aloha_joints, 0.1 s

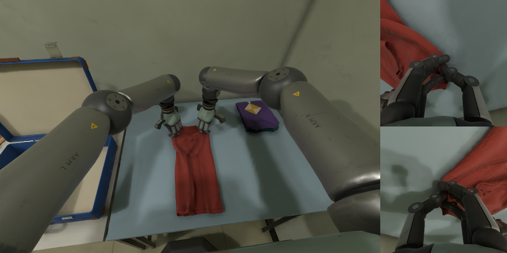R joints 90 9 -123 47 -65 26 -2, 658 -151 791, -7 6 -100, -71 70 9, 0, tips 0 -3 142, 23 -2 142, 0 15 147, -23 0 142. L joints 87 -13 -135 31 -60 40 11, 658 13 791, -7 -6 -100, 68 72 -9, 0, tips 0 2 141, 23 2 142, 0 -15 148, -23 2 142. Torso joints 707. Base. Head -7 49. Camera 135 -10 1430, 65 -8 -76, -12 -99 0
[1.524, -0.218, -2.359, 0.538, -1.044, 0.707, 0.193, 0.00, 0.000, 0.002, 0.141, 0.023, 0.002, 0.142, 0.000, -0.015, 0.148, -0.023, 0.002, 0.142, 1.563, 0.155, -2.146, 0.829, -1.128, 0.459, -0.031, 0.00, 0.000, -0.003, 0.142, 0.023, -0.002, 0.142, 0.000, 0.015, 0.147, -0.023, 0.000, 0.142, 0.707, 0.000, 0.000, 0.000, -0.120, 0.851]

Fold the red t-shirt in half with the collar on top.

[1.571, -0.148, -2.250, 0.682, -1.072, 0.570, 0.186, 0.00, 0.000, -0.012, 0.132, 0.023, 0.002, 0.142, 0.000, 0.002, 0.141, -0.023, 0.003, 0.141, 1.595, 0.204, -2.114, 0.929, -1.128, 0.401, -0.008, 0.00, 0.000, 0.011, 0.133, 0.023, -0.003, 0.141, 0.000, -0.005, 0.140, -0.023, -0.003, 0.141, 0.707, 0.000, 0.000, 0.000, -0.119, 0.849]
